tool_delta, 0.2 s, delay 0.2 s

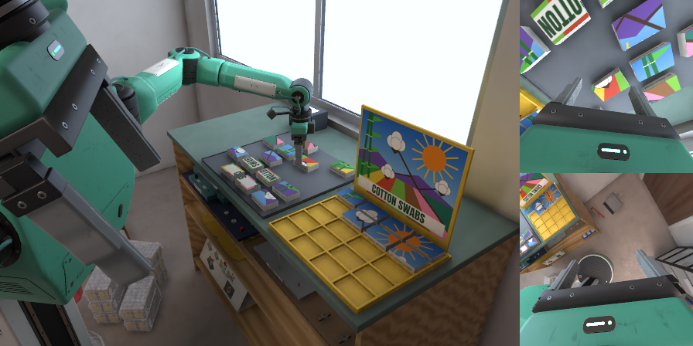R -95 153 225, 37 92 13, 15 8 -98, 110. L 106 606 1136, 1 100 3, 18 -3 98, 90. Base. Camera 673, -2 51 86, 100 5 0

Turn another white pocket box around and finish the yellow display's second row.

R500500500 L543576505502501429500 B500500500
